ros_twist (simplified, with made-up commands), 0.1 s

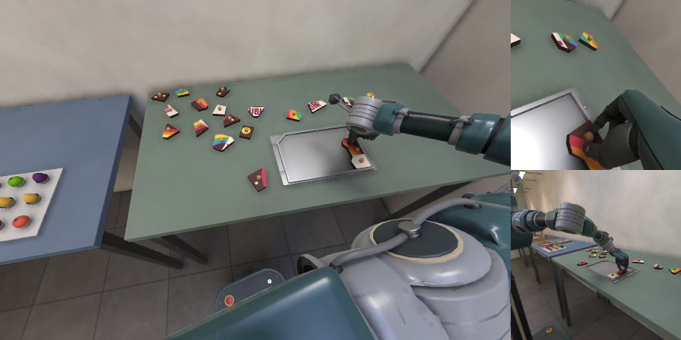R 407 -523 38, 3 -3 -100, 28 -96 4, 6, tips 16 32 125, 16 60 126, 6 44 65, -10 43 57, -22 42 52. Base. Head -22 58. Camera 116 -32 571, 49 -19 -85, -38 -93 0

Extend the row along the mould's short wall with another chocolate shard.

twist: {linear: {x: 0.034, y: 0.005, z: 0.070}, angular: {x: -0.01, y: -0.05, z: 0.17}}
gripper: {position: 0.013}
thumb: {thumb_x: -0.011, thumb_y: -0.045, thumb_z: -0.001}
index: {index_x: -0.010, index_y: 0.056, index_z: 0.000}
middle: {middle_x: 0.001, middle_y: -0.008, middle_z: 0.029}
ring: {ring_x: 0.001, ring_y: -0.002, ring_z: 0.021}
little: {little_x: -0.003, little_y: -0.010, little_z: 0.011}
cmd_vel: {linear: {x: 0.000, y: 0.000}, angular: {z: 0.00}}
head: {pan: 0.00, tilt: 0.00}
